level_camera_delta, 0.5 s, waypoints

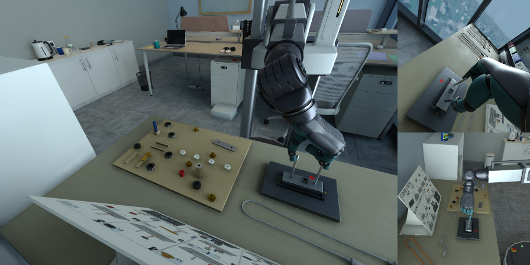R 258 331 314, -1 100 0, 90 1 -44, 33, tips 15 8 123, 15 80 123, 7 33 70, -8 29 65, -16 31 57. Base. Camera 443, -3 59 81, 100 6 0

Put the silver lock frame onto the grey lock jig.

R500506499500500500485t501517498i501483499m500500501r500500499l500500501 B500500500
